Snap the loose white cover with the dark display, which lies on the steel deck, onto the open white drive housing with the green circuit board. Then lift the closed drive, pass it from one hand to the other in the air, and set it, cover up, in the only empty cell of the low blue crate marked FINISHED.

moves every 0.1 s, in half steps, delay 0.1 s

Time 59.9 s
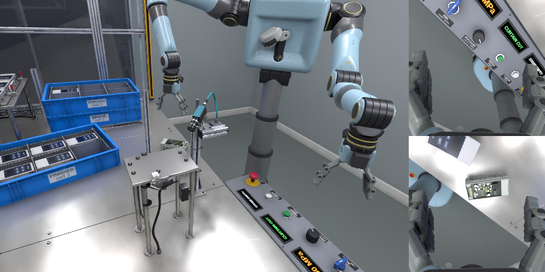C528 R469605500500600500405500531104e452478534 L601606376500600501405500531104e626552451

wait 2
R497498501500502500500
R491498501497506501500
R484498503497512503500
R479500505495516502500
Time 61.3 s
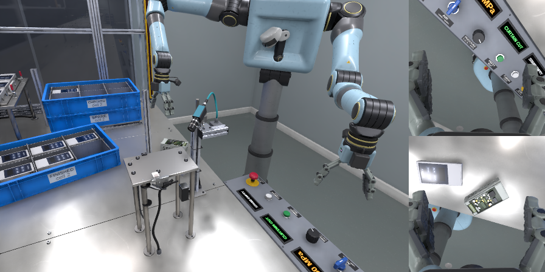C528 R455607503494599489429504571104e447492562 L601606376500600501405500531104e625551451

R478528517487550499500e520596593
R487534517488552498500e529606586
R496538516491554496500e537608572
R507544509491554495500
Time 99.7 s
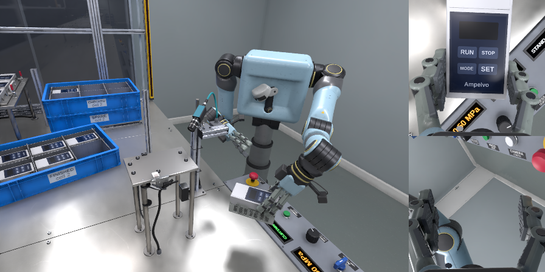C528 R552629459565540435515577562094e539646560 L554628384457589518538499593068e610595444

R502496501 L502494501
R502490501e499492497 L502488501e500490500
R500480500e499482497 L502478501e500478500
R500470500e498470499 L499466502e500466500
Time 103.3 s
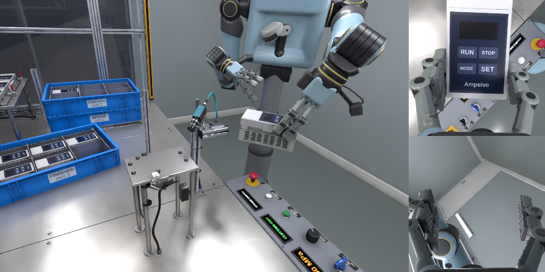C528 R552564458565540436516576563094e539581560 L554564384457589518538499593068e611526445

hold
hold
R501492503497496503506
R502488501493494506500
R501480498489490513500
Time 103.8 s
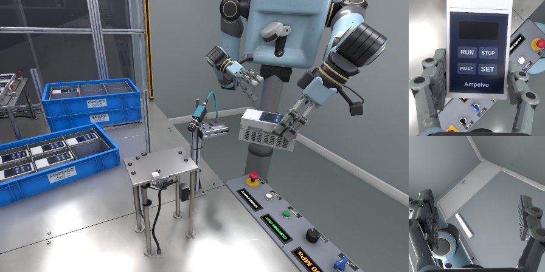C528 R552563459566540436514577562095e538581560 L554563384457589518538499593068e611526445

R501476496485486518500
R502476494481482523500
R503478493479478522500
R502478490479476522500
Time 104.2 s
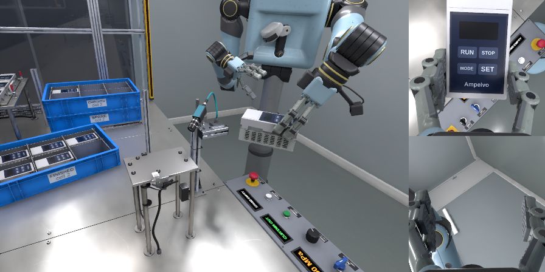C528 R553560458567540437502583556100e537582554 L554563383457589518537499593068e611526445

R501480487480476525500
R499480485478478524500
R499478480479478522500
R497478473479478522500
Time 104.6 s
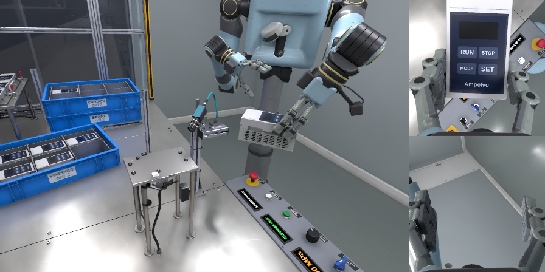C528 R553556455570543442479589541100e535581545 L554563383457589518537499593068e611526445

R496478466479476522500
R495480456481476523500
R493480444480478525500
R492482435480478525500
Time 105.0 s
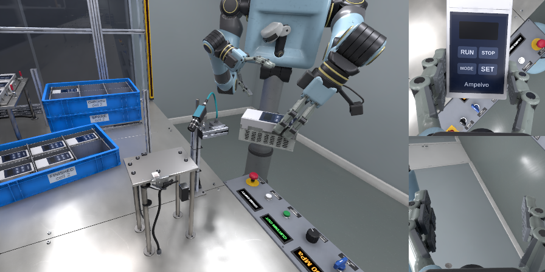C528 R552551448572546448457588520100e532579532 L554563384457589518537500593068e611526445

R493482429482478525500
R493480427482476525500
R495480428484476526500
R496482430484476524500
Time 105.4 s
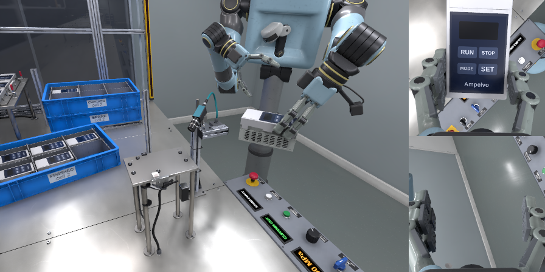C528 R551547433572552454441581499100e531572514 L554563383457589518537500593068e611526445

R498482433484476524500
R497482439484476526500
R498484444482478525500
R496488449483476523500
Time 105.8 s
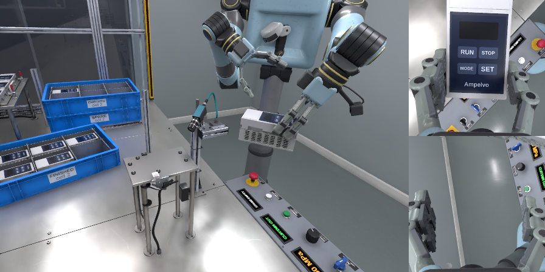C528 R550544419570560461430568479100e531561499 L554563383457589518537500593068e611526445

R494490455483476523500
R490492458484476524500
R490496460484476524500
R488498463484476524500
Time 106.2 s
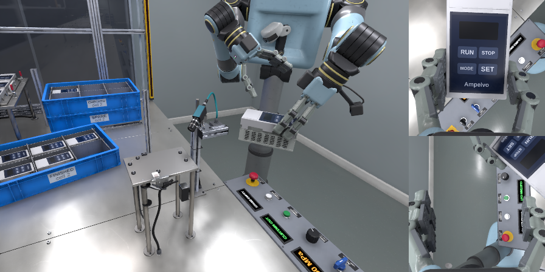C528 R549542409566567466426552458100e529552489 L554563383457589518537499593068e611526445

R487500465483474523500
R486502469484474524500
R483506470486474525500
R485508473486474525500
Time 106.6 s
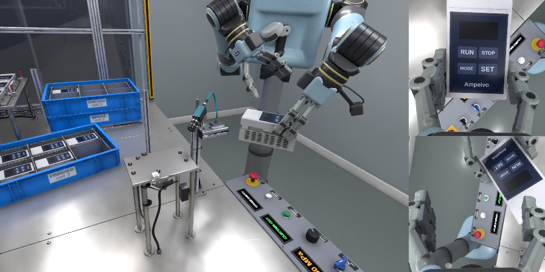C528 R547542401560574471429534439100e528543483 L554563383457589518537499593068e611526445

R484508475489472524500
R483510478491472524500
R482512480491472524500
R481514482491472524500
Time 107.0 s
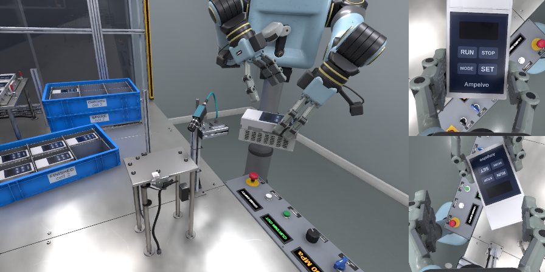C528 R543544395552582476439517423100e527535478 L554563383457589518537499593068e611526445

R480516486493472523500
R478516490496472522500
R479514492497476520500
R484510496496482516500
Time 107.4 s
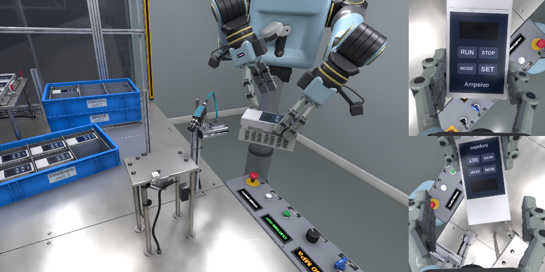C528 R539548392543589483455505411100e526527475 L554563383457589518537499593068e611526445

R492506499496488509500
R496502500
R499500502499500502500
R499500502
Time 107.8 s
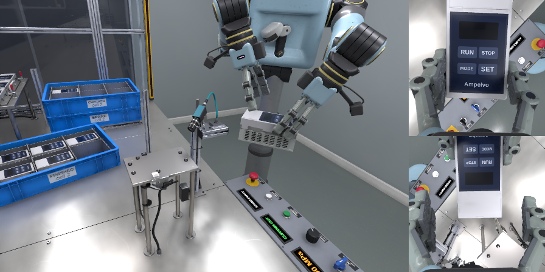C528 R537549391538591485464500407100e526524474 L554563383457589518538499593068e611526445

R502498501
hold
hold
R507506498
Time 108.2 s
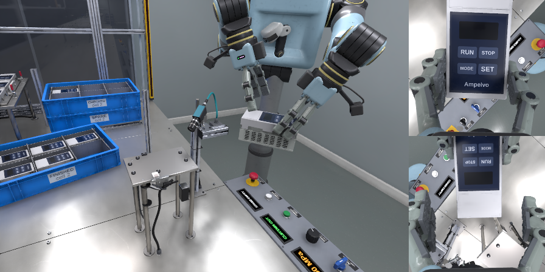C528 R537549390537592485463499407100e526524474 L554563383457589518537499593068e611526444

R513514494501500498500
R519528490
R521540489
R517546494
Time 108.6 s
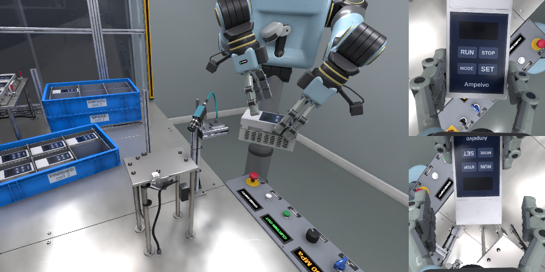C528 R539553389538591485463500407100e527524473 L554563383457589518537499593068e611526445

R511542498498502499500
R506528500
R504514500
R504504501500500500500
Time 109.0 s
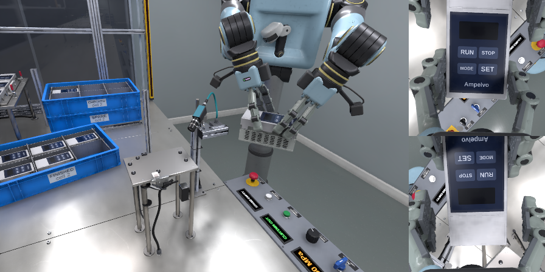C528 R542561388538591485463500407100e529526474 L554563383457589518538499593068e611526445

hold
hold
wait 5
R500498504500500500460
R500498504500500500460
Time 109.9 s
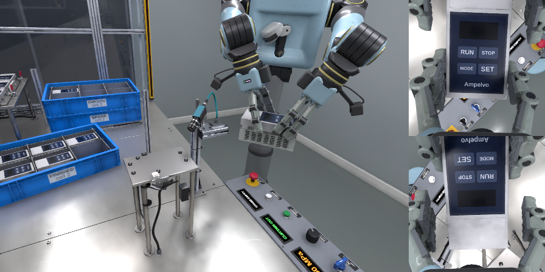C528 R542562388538591485463500407100e529526474 L554563383457589518537499593068e611526444

R499500502500500500460
R500500500500500500460
R500498500500500500460
R501498503500500500490
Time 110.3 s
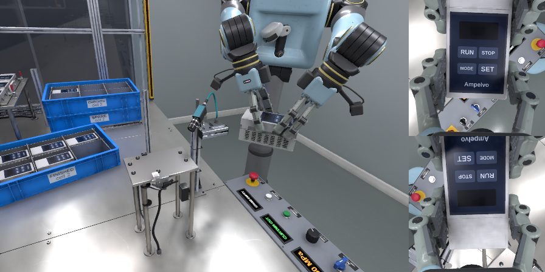C528 R542562388538591485463500407070e529526474 L554563383457589518537499593068e611525444

R501498503500500500490
R501498503500500500490
hold
hold
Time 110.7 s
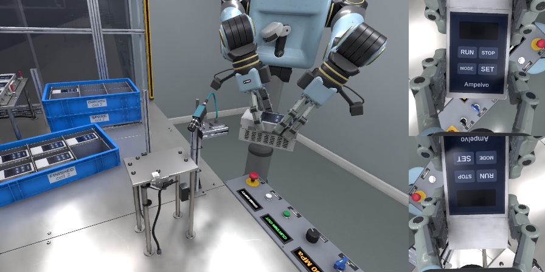C528 R542562388538591485463500407069e529526474 L554563383457589518538500593068e611526445

R501498503
hold
hold
L501498503500500500533
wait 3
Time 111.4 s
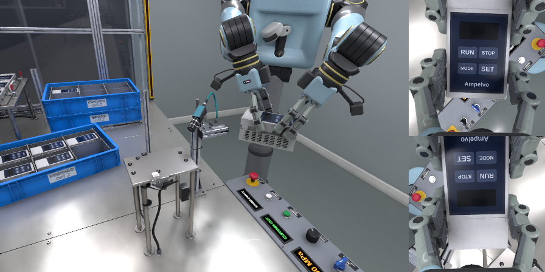C528 R542562388538591485463501407068e529527474 L554563383457589518538500593076e611526445

hold
hold
R497496503 L502494501
R494496504 L507484498
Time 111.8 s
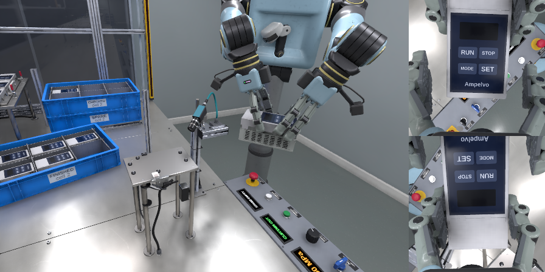C528 R542562388538591485463500407068e529526474 L554563383457589518538500593104e611526445

R487494506 L517464494
R480492507 L527444491
R465482508497506501500 L533428487
R447468504496512500500 L534424483
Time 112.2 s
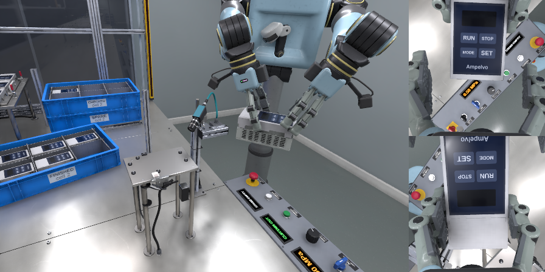C528 R540562389538591485463500407068e528527475 L557557382457589518538500593104e613523443

R430450497495520502500 L528434483
R419434493495526502500 L517452489
R411426492494530504500 L510474495
R407424497494530504500
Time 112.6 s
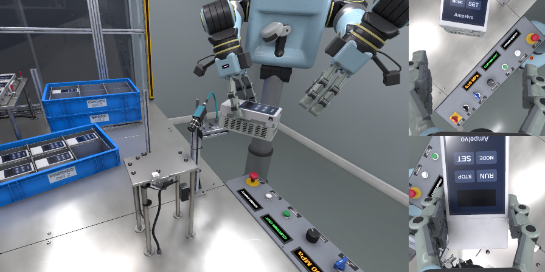C528 R529555388535591479453497412069e521527475 L562544379457588518538500593104e615515439

R407428503492532503500
R405430507493534502500
R403436513495534502500 L499498502
R399438518496534500500
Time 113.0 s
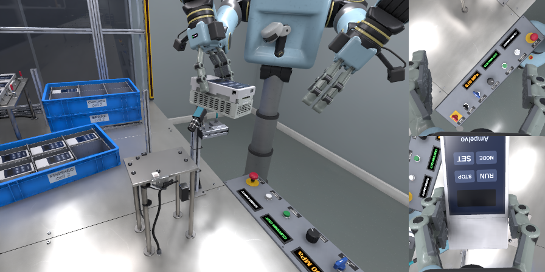C528 R507539388526591466432492427069e512523476 L563542378457588518538499593104e616514439

R399450524498536499500
R396462531501538498500 L501498503
R396480538503538499500
R398500545506536496500
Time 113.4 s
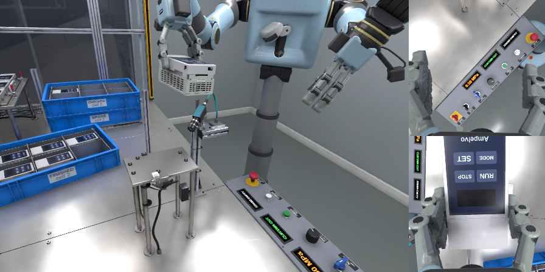C528 R486529392516590460416492447068e501519478 L563542378457588518538499593104e616514439

R404522549511534493500
R411542554514532492500
R419556555515530493500
R425564557515528493500
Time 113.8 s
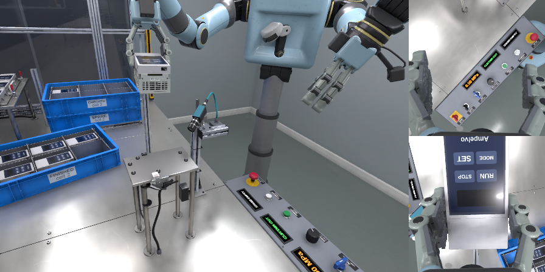C528 R465533401510592463405498469068e490521484 L563542378457589518538500593104e616514439

R427566558515526495500
R426564560513524494500
R425558563510524495500
R421552566508526497500
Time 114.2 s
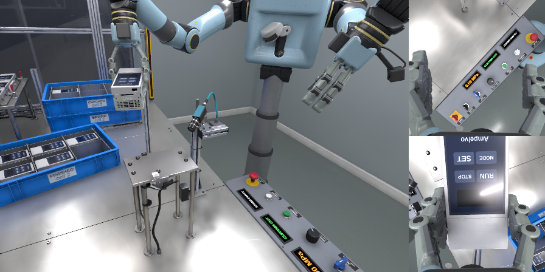C528 R450547412509595471401505488068e482525491 L563542378457589518538499593104e616514439

R417544567504528500500
R414534568502528501500
R414524570499530502500
R412516574497532503500
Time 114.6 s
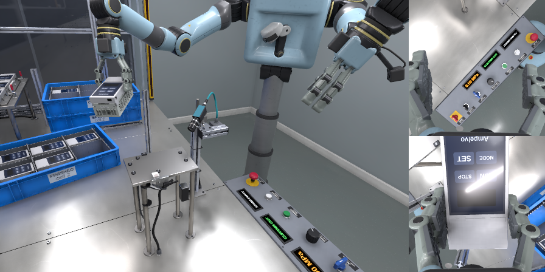C528 R432557426505596474401507508068e474529501 L563542378457589518538499593104e616514439

R416516575496534505500
R422522577496534505500
R430532578499534504500
R437544581500532500500
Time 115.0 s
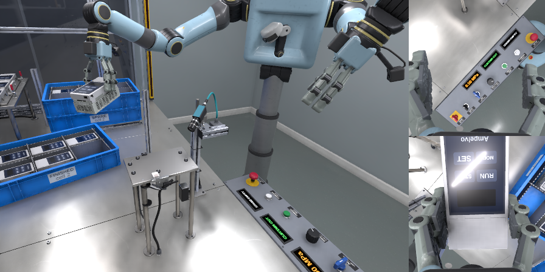C528 R414562440496596471405505531068e466533515 L563542378457589518538499593104e616514439

R445552584503532499500
R449556590506530500500
R452550593509530499500
R452542597507532498500
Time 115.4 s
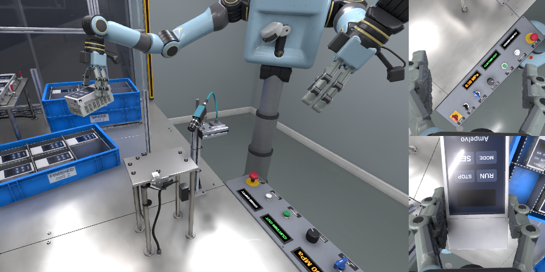C528 R402573457490596474415505552068e461536529 L563542378457589518538499593104e616514439

R457534597507532498500
R462526595508530501500
R470516579508524501500
R481506557506518500500
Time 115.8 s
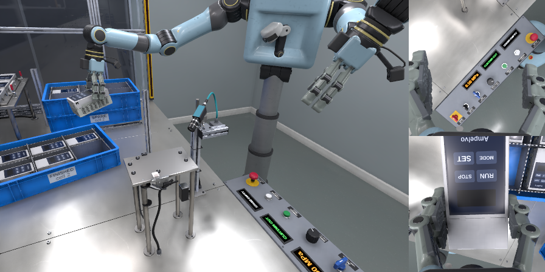C528 R392582477486597483428502570068e458536542 L563542378457589518538499593104e616514439

R491500531503510499500
R498496512502504501500
hold
hold
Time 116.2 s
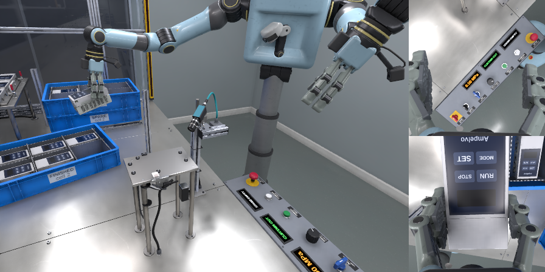C528 R389583485485598487435500576068e456535546 L563542378457589518538500593104e616514439

hold
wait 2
L503500503
hold
hold
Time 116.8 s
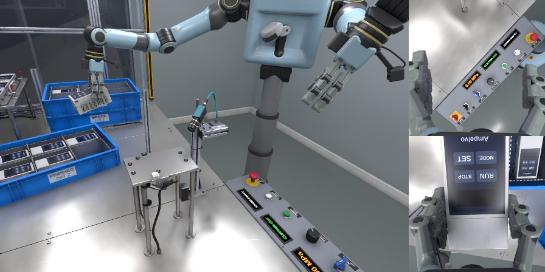C528 R389583484485598487435500576068e457535546 L563542378457589518538500593104e616514439

L502498501
hold
R502498501
R502504501 L502506501
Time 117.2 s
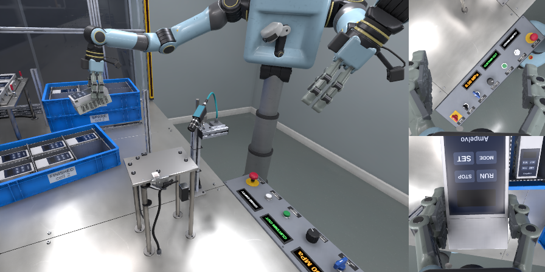C528 R389583484485598487435500576068e457535546 L563542378457589518538500593104e616515439

R501514503e499516502 L502516501e500520500
R501524503e499530504 L502528501500498500500e500534500
R502536501e499542504 L502540501e500546500
R500544500e500544500 L502546501e500548500
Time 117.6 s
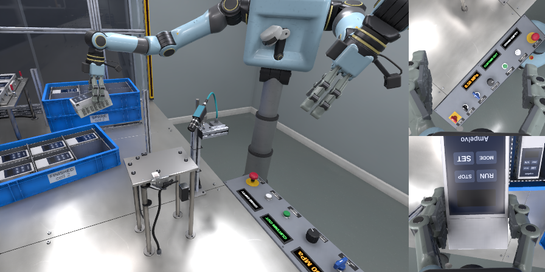C528 R390588485485598487435500576068e457538546 L563547378457589518537500593104e616518439

R502556501e503548499 L502558501e499554502
R502550501e502546501 L502552501e499550502
R502542501e499544502 L501546503e500546500
R500534500e499540502 L501538503e500542500
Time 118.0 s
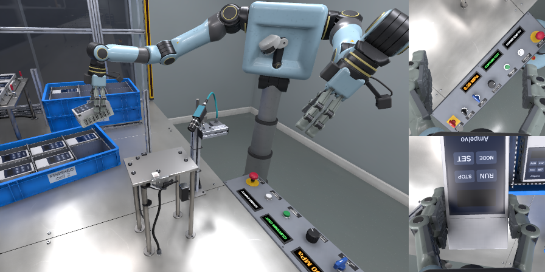C528 R389599484485598487435500576068e457548546 L563558378457589518537499593104e616529439

R502536501e499540502 L502540501e500542500
R502536501e499540502 L502538501e500540500
R502534501e499540504 L502538501e500540500
R500536500e499540502 L502538501e500542500
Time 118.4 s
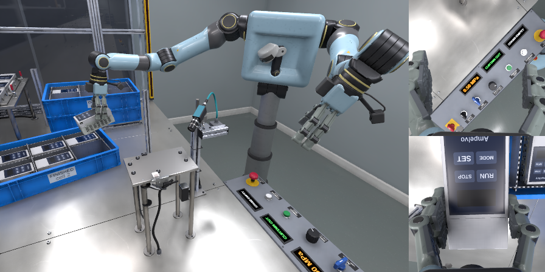C528 R389607484485598487435500576068e457557546 L563566378457589518537500593104e616537439

R501538503e499542502 L502542501e500544500
R502540501e499542502 L502542501e500544500
R502534501e499540504 L502538501e498542499
R502536501e499540502 L502538501e498542499
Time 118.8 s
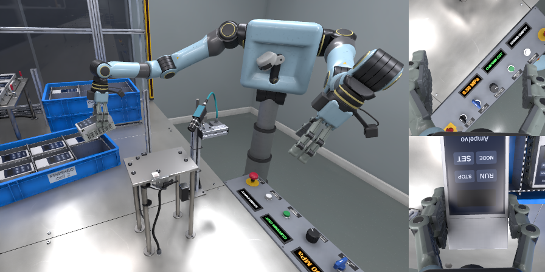C528 R389615485485598487435500576068e457565546 L563574378457589518537500593104e616546439

R501536503e499540502 L501540503e498544499
R500536500e499540502 L501540503e498544499
R500536500e497540501 L502540501e498544499
R502534501e497540503 L502536501e499542497
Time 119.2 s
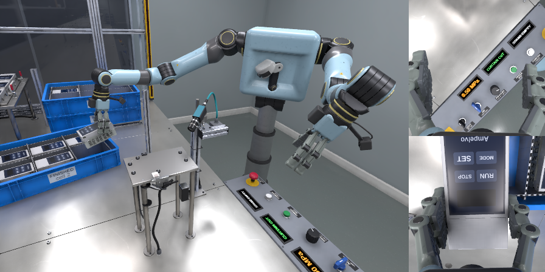C528 R389624484485598487435500576068e457574546 L563583378457589518537500593104e615555439

R502526501e496538505 L502528501e499538497
R502512501e497524503 L502514501e499524497
hold
L502496501
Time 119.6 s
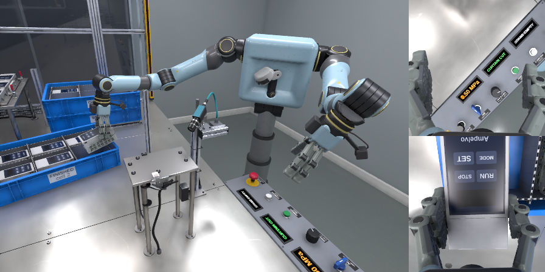C528 R390629484485598487435500576068e456581547 L563589378457589518537499593104e615563438

hold
hold
hold
hold
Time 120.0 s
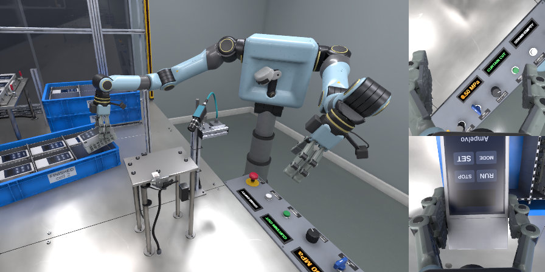C528 R389629484485598487435500576068e456581547 L563588378457589518537500593104e615563438

hold
R492498503496500505500
R481498506493500508500
R463502512486500514500
R454506515482500519500
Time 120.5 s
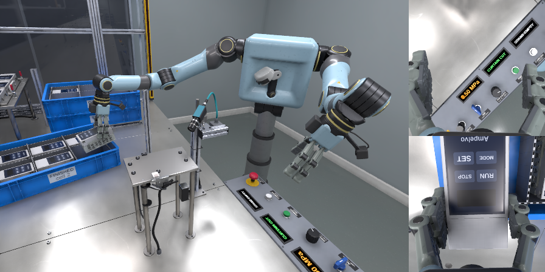C528 R387629485481597484435500576068e456581548 L563588378457589518537499593104e615563438

R454514515484502520500
R462520511487502517500
R478528507492500510500
R490532503496500505500
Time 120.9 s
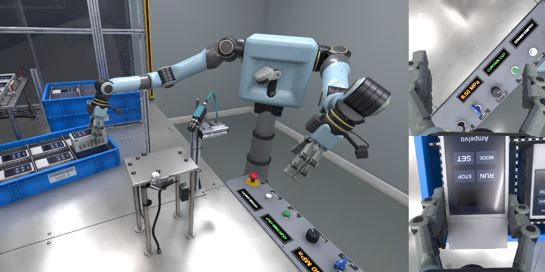C528 R378634487470592474435501576068e455580554 L563588378457589518537500593104e615563438

R499534502
R501536503499500502500
R502542501
R502550501
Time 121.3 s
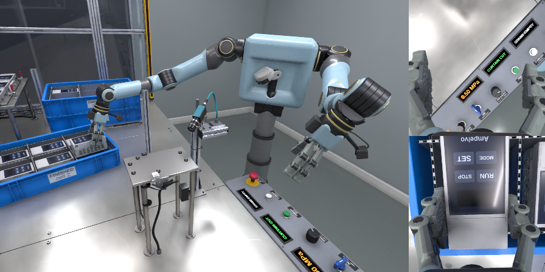C528 R377640487469591473435501576068e457583553 L563588378457589518537500593104e615563438

R502552501
R502550501
R502542501
R502532501
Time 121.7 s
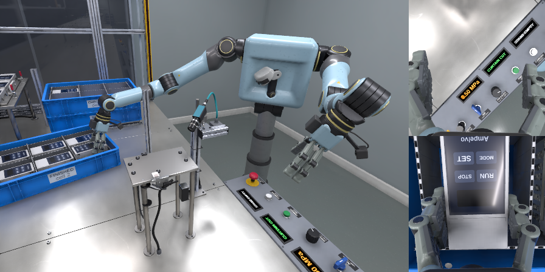C528 R377653487469591472435501576068e459587549 L563588378457589518537500593104e615563438

R502516501
R501506503
R501500503
hold
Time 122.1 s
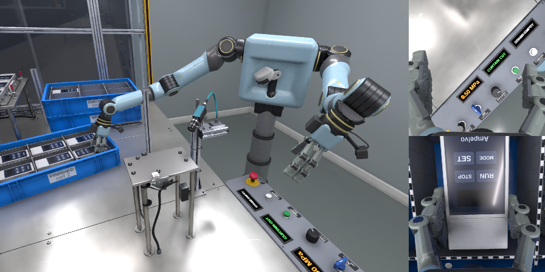C528 R377657487469591473435501576068e460588546 L563588378457589518537500593104e615563438

hold
hold
R500500500500500500514
hold
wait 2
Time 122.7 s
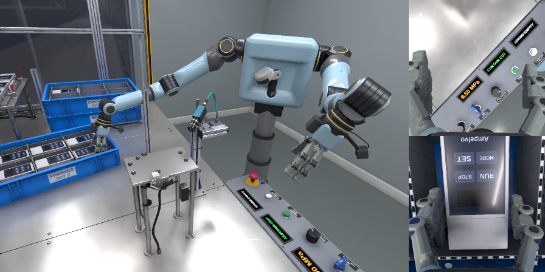C528 R377657487469591473435501576078e460588546 L563588378457589518537500593104e615563438

hold
R502492501
R502482501
R501464503
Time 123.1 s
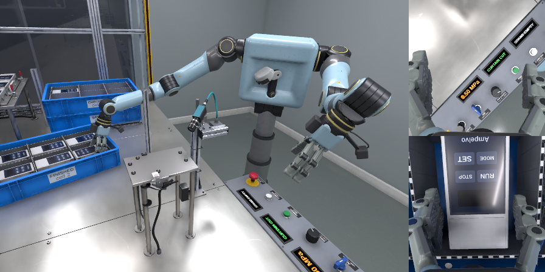C528 R377657487469591473435501576084e460588546 L563588378457589518537500593104e615563438

R503446503
R509428505
R518418509
R525412512
